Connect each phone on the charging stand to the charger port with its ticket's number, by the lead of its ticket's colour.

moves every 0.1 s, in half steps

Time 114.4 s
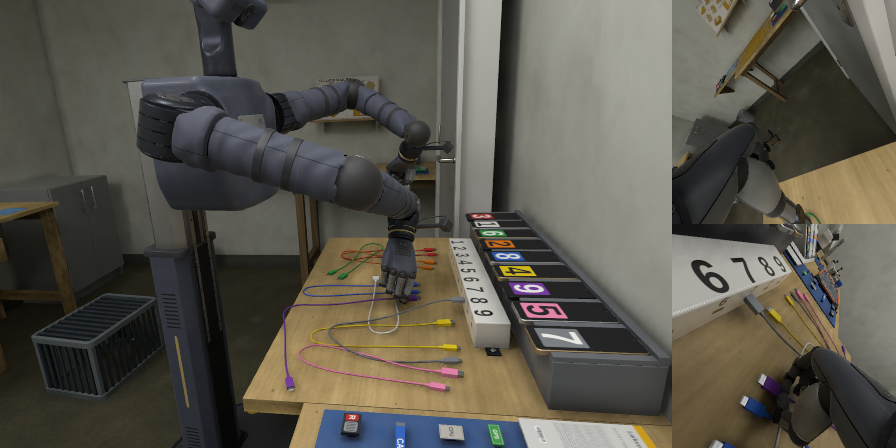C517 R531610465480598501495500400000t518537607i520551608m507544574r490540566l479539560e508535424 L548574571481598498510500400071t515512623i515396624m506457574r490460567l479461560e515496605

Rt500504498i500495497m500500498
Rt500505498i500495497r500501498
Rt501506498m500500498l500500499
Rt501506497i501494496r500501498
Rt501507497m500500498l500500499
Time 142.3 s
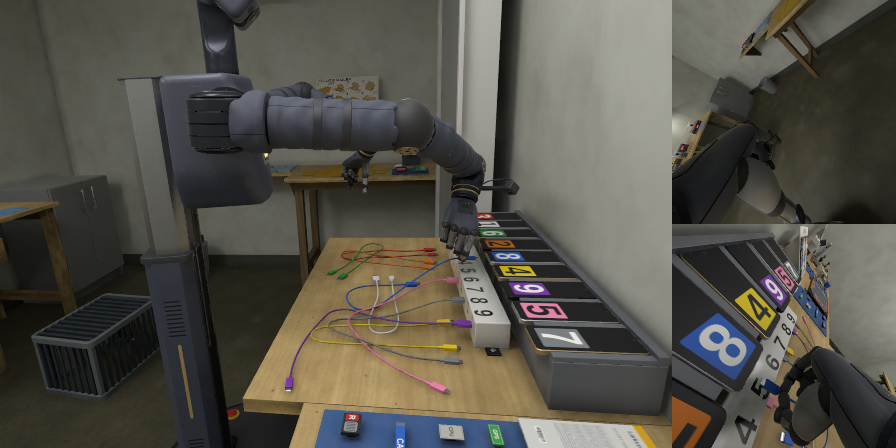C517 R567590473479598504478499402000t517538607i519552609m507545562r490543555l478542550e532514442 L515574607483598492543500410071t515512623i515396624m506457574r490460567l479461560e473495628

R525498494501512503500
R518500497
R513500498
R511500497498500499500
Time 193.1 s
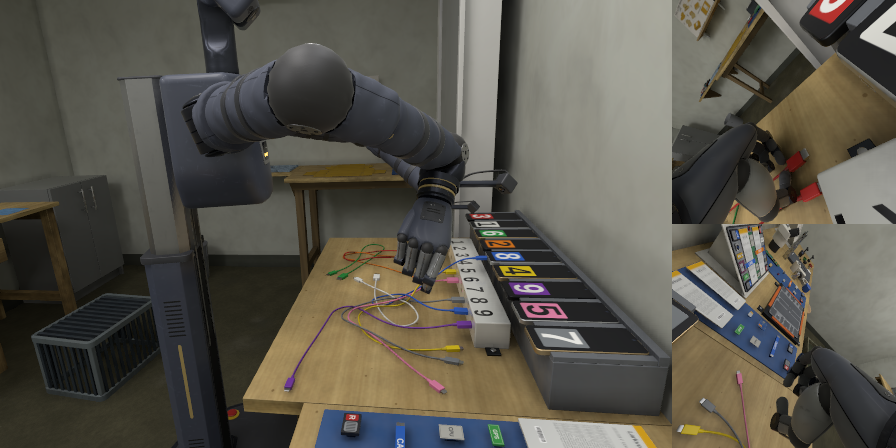C517 R533573401482598505472500404006t517532606i518562608m506544574r490540566l479539559e495498372 L559610542481598500501500400002t517466606i518441608m506457574r490460566l478461559e520522566

Lt500498500i501505500
Lt500498500i500505499
Lt500497500i500505499
Lt500497500
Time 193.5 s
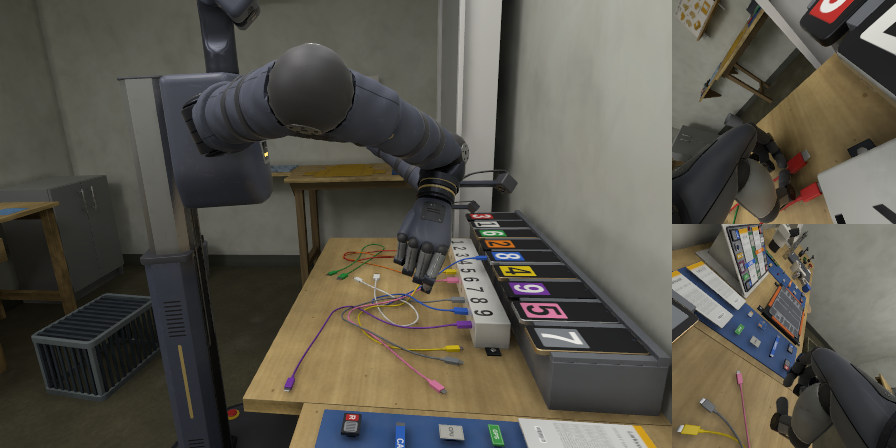C517 R533573401482598505472500404006t517532606i518562608m506544574r490540566l479539559e495498372 L559610542481598500501500400000t517463607i519447608m506457574r490460566l478461559e520522566

Lt500497500
Lt501497498i501504498
Lt502488492i503512492m500500498r500499498l501500498
Lt503480486i504519485m500500497r500500497
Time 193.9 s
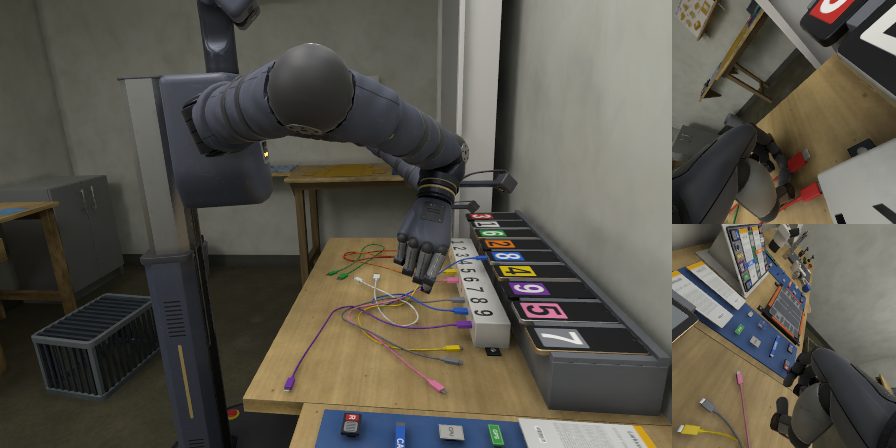C517 R533573401482598505472500404006t517532606i518562608m506544574r490540566l479539559e495498372 L559610542481598500501500400000t518462607i519448608m506457573r490460565l479461559e520522566

Lt503478484i505520484m500500497r500500497l501500497
Lt503482488i504516488m500500497r500500497
Lt502487491i503513491m500500497r500500497l501500498
Lt502488492i503512492m500500497r500500497l500500498
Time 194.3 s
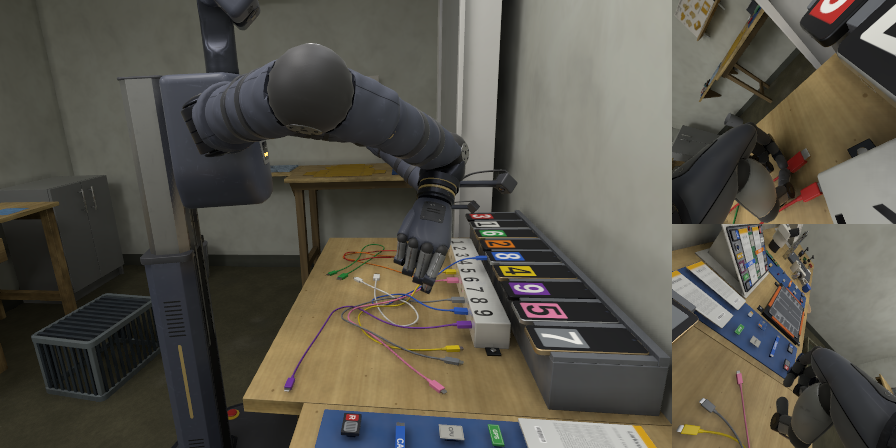C517 R533573401482598505472500404006t517532606i518562608m506544574r490540566l479539559e495498372 L559610542481598500501500400000t518462607i519448608m506457569r490460562l479461556e520522566

Lm500500497r500500497l500500498
hold
Lm500500497r500499497l500499498
hold
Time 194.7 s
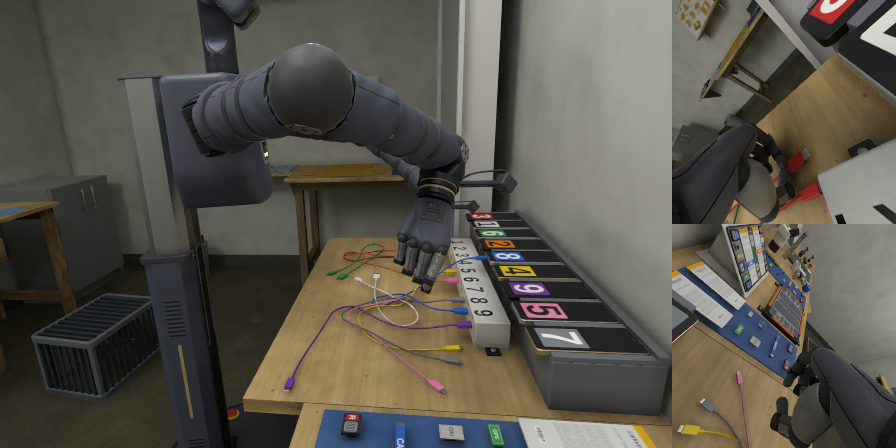C517 R533573401482598505472500404006t517532606i518562608m506544574r490540566l479539559e495498372 L559610542481598500501500400000t518462607i519448608m506457565r490460558l479460553e520522566

hold
L493486503m500499498r500499499l500499499
L484476507
L462480517500502500500
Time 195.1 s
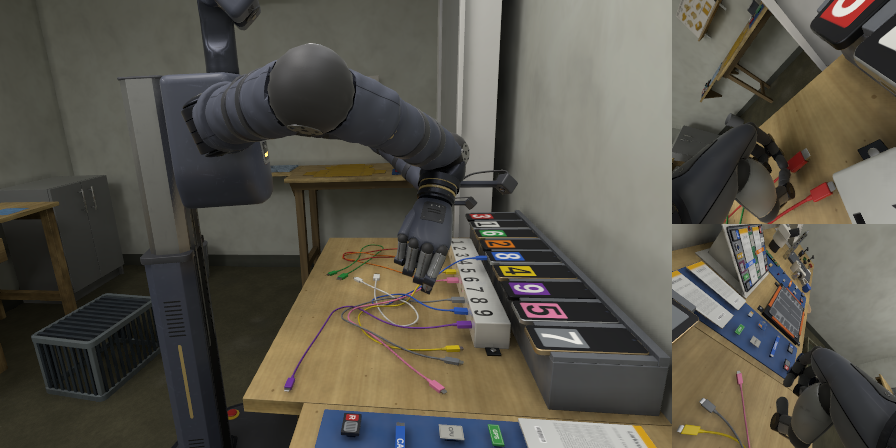C517 R533573401482598505472500404006t517532606i518562608m506544574r490540566l479539559e495498372 L557607543481598500501500400000t518462607i519448608m506456563r490458557l478459552e520520569

L438490521500504500500i503512491m500499500r499499499l500499499
L423496517500506500500
L417496502500508500500t502485490i503514489r500499499
L423496473499508502500t502482488i504516487
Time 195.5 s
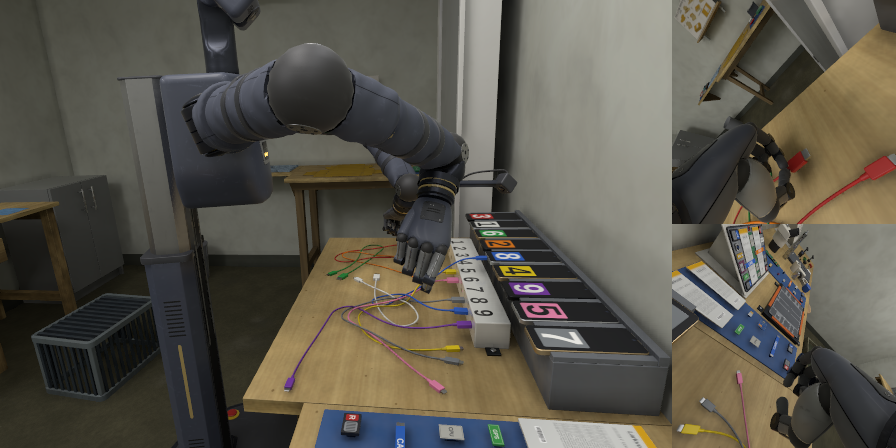C517 R533573401482598505472500404006t517532606i518562608m506544574r490540566l479539559e495498372 L540606545481598501496500400000t518462607i519448608m506455563r490458556l478458551e518517579

L435496440499506502500t503480485i505519484
L450494419500506500500t503480486i505518485
L467494408502506501500t502484489i504515488m500500499r499499499l500500499
L488494404501506503500t502488492i503512491
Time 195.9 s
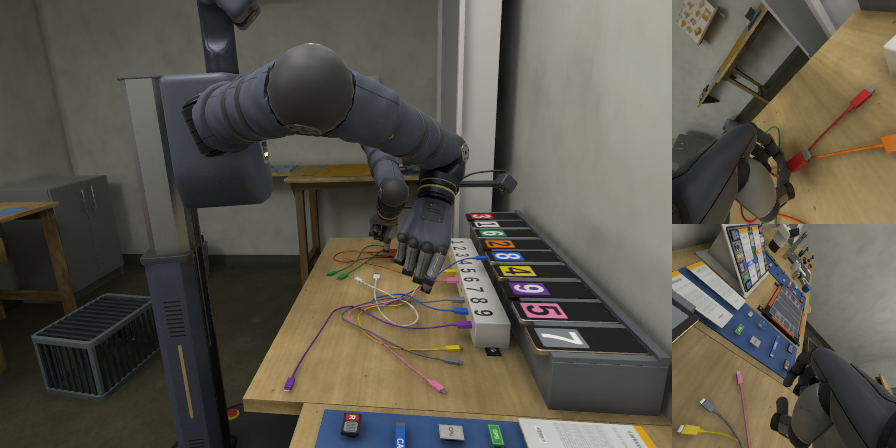C517 R533573401482598505472500404006t517532606i518562608m506544574r490540566l479539559e495498372 L530604527481598502491500400000t518462607i519448608m506455562r490457555l478458550e520519570

L509492403499506502500
L524492409l501500501
L536494417498504499500e499528427
L544496433498506499500t502485490i504514489m500500501r500500501e492542447
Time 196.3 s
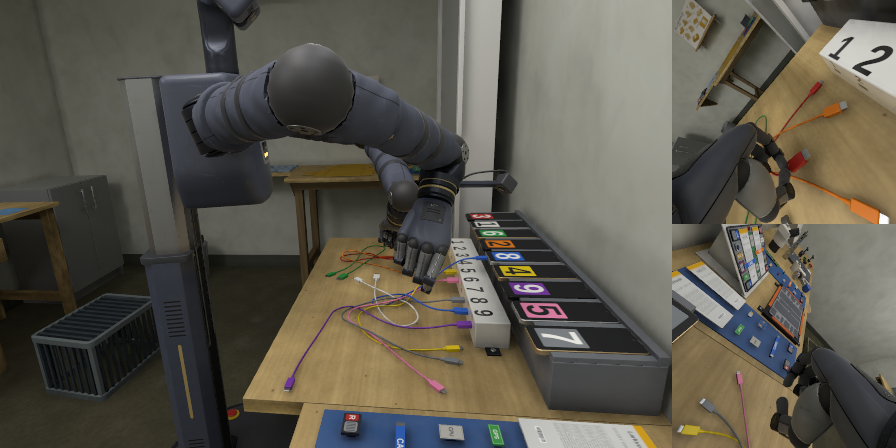C517 R533573401482598505472500404006t517532606i518562608m506544574r490540566l479539559e495498372 L536603508481598502487500401000t518462607i519448608m506455562r489457555l478458551e521523553

L552500452t502482488i504516487e489546452
L560502470501504498500t503480486i505519485e488538458
L562506481t503478483i505521482e487532460
L556508489t504475481i506522480e487526467
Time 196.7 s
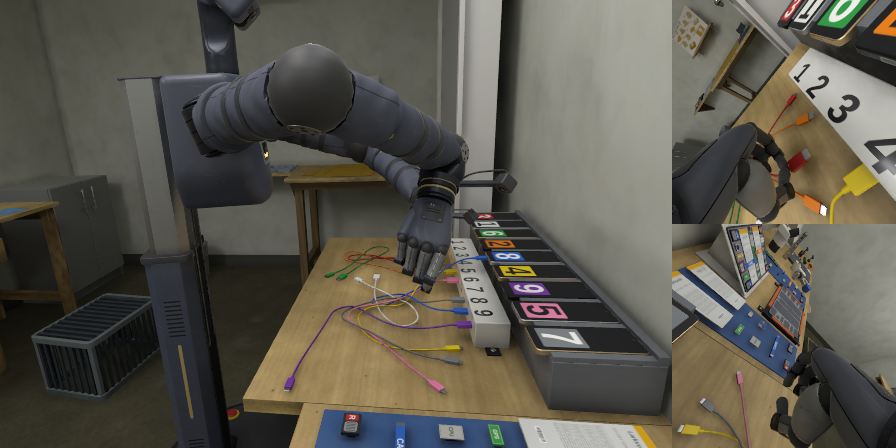C517 R533573401482598505472500404006t517532606i518562608m506544574r490540566l479539559e495498372 L547603502480598503485500401000t518462607i519448608m506455563r489457556l478458551e518531543

L543508495t504474479i506523478e489520475
L523504500
L507502500t504476481i506522480
Lt503480485i505519484m500499499r500500499l500500499
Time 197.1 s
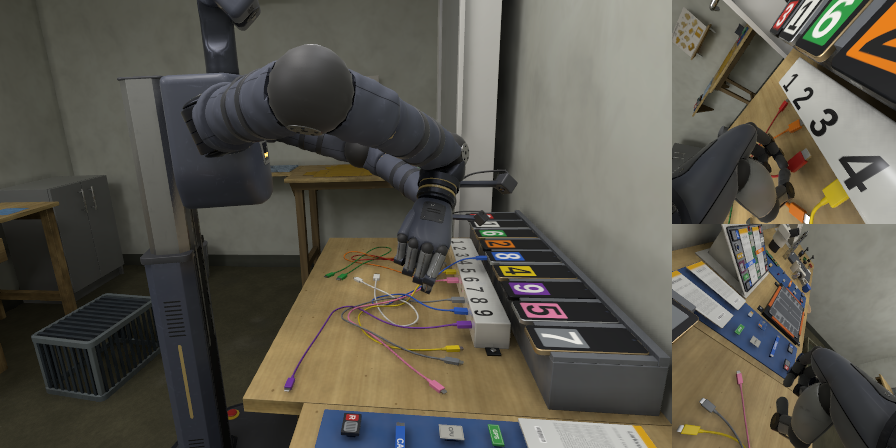C517 R533573401482598505472500404006t517532606i518562608m506544574r490540566l479539559e495498372 L553605501481598503485500401000t518462607i519448608m506455563r490457556l478458551e517534539

Lt502484488i504516487m500499498r500499498l500499498
L502500501t501488492i503512491l500499499
L511498502
L519496500m500501501r500500501l500501501
L522496499
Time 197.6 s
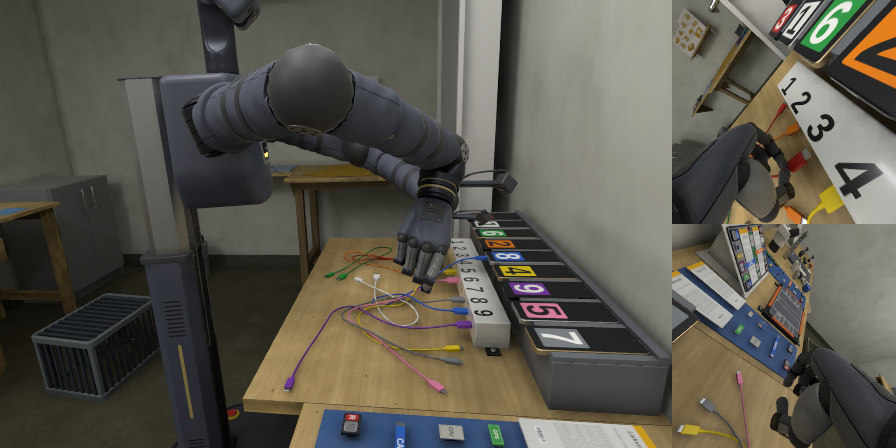C517 R533573401482598505472500404006t517532606i518562608m506544574r490540566l479539559e495498372 L554604501481598503485500401000t517462607i519448608m506454561r490456554l478457550e517533537

L521498496
L518500497
L513500498
L510500499
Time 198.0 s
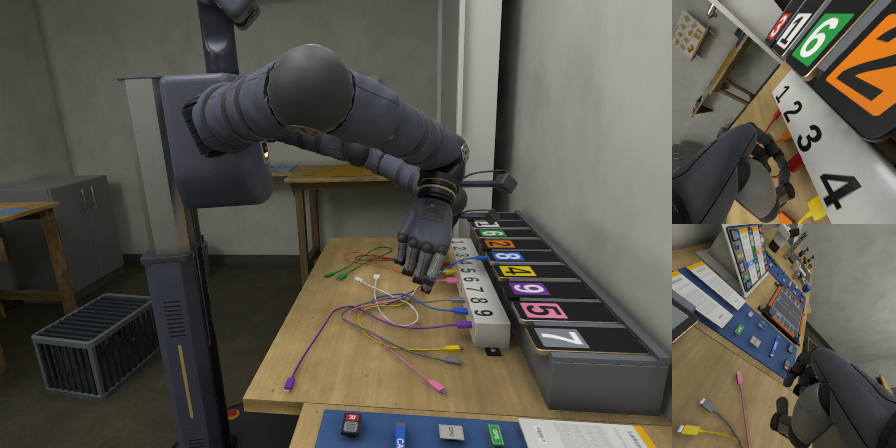C517 R533573401482598505472500404006t517532606i518562608m506544574r490540566l479539559e495498372 L559604500481598503485500401000t517462607i519448608m506455562r490456555l477458550e516532533

L510500499t502486492i503514491m500500501r500501500l501500500
L510500499t503484490i504515489
Lt503482489i503515489
Lt504480486i504517486
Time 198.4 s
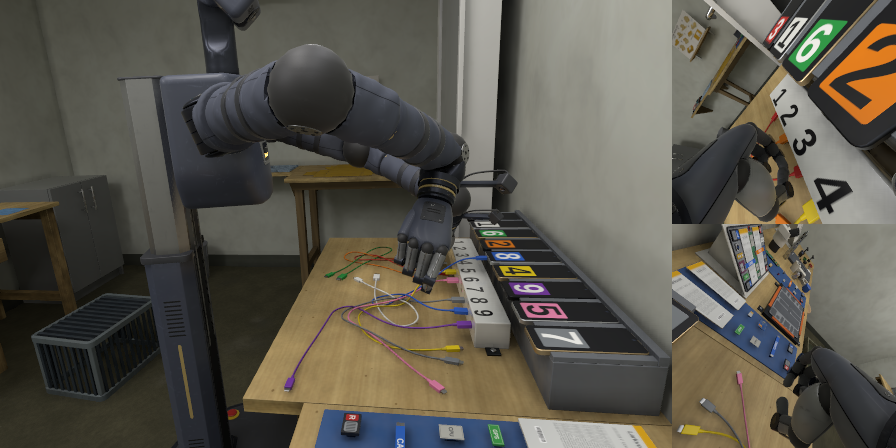C517 R533573401482598505472500404006t517532606i518562608m506544574r490540566l479539559e495498372 L560604500481598503485500401000t517460606i520450607m506455562r490457556l478458550e516532532

Lt504477484i505519484
L496498502t505477483i505520483l500500501
L486488503499502502500t503484489i503513489m500500502r500501502
L474476505499504502500t501498497i500499497m500501504r500502506l501501503
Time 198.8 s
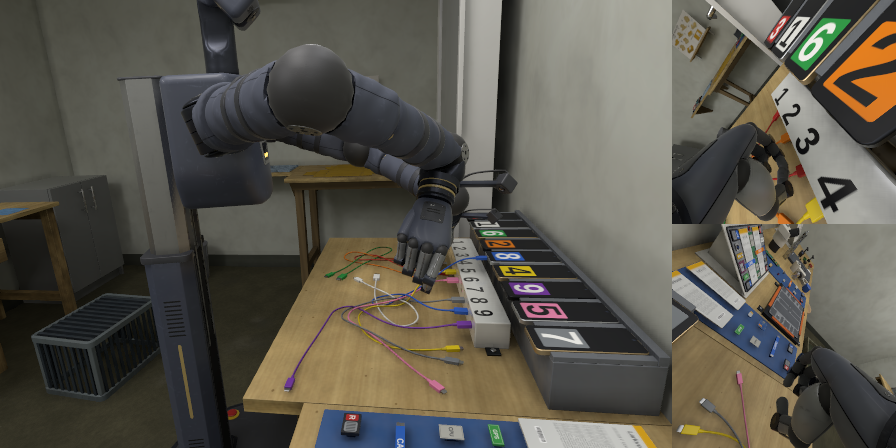C517 R533573401482598505472500404006t517532606i518562608m506544574r490540566l479539559e495498372 L559603500481598503484500401000t517459606i520450607m506455563r490457556l478458551e516532534

L457478509500510500500t500510501i498487500m500501509r500501506l501502507
L441484513500516500500t500512502i498486501m500501505r500501504l501502504
L429488518500520500500t500510502r500500502
L426492519500522500500t500504500m500500502r500500502l500500502
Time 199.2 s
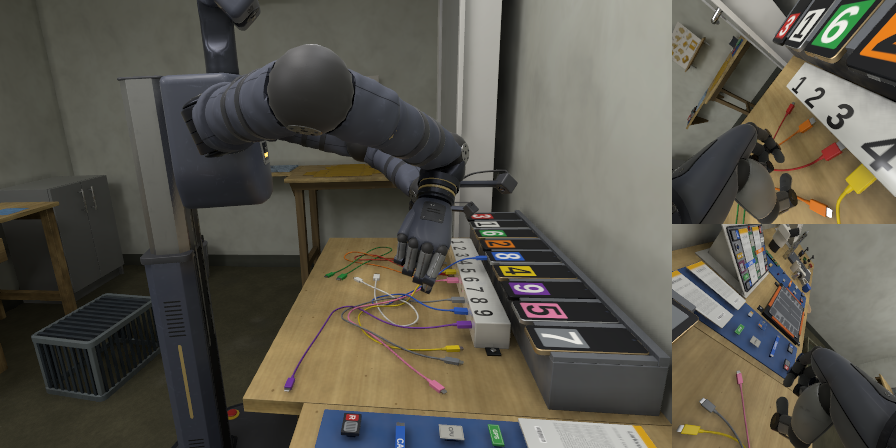C517 R533573401482598505472500404006t517532606i518562608m506544574r490540566l479539559e495498372 L547599503482598505474500404008t517470607i518436607m506456570r490459562l479460556e519530547

L437496516501520503500m500500504r500500502l500500502
L454496510501514503500m500500504r500500502
L476498504r500500502l500500501
hold
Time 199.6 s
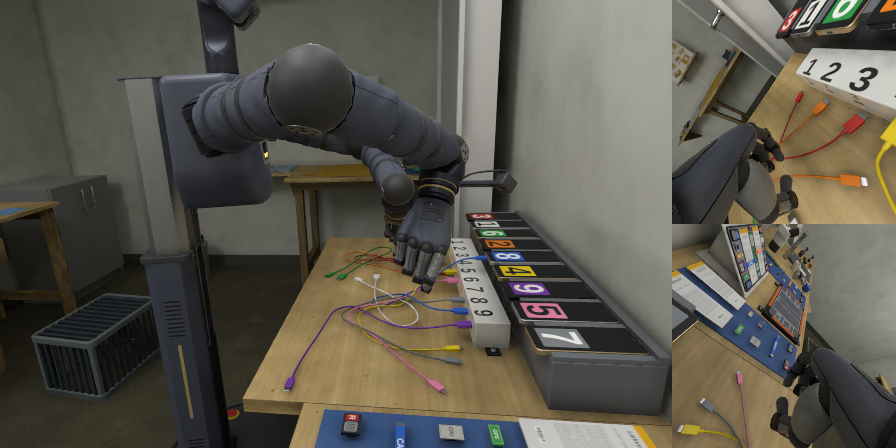C517 R533573401482598505472500404006t517532606i518562608m506544574r490540566l479539559e495498372 L537598506482598507463500407010t517471606i518435608m506457574r490459565l478460558e519531554

Lt500499500r500501501l501500501
hold
L502500501
L518504497
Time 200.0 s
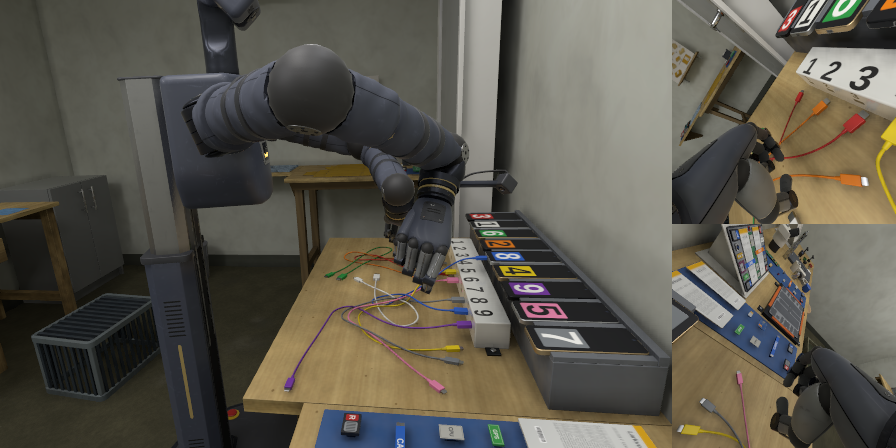C517 R533573401482598505472500404006t517532606i518562608m506544574r490540566l479539559e495498372 L537598506482598507464500407009t517470606i518435608m506457574r490460566l479460559e519531554

L537510492e498508480
L562516486500498500500e494514466
L577522483e495510450
L577526483501498498500e491510445
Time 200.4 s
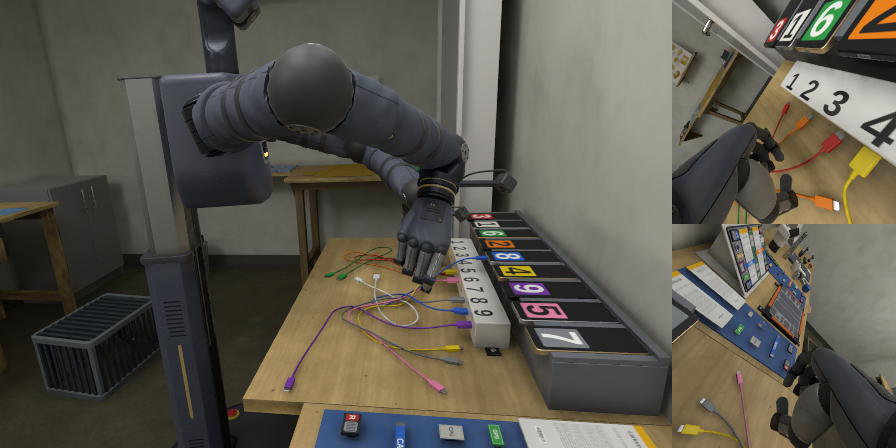C517 R533573401482598505472500404006t517532606i518562608m506544574r490540566l479539559e495498372 L547601503481598507465499406009t517470606i518435608m506457574r490460566l479460559e518532546

L564528487501498498500e486522445
L537528492e486524461
L515526498
L503522499
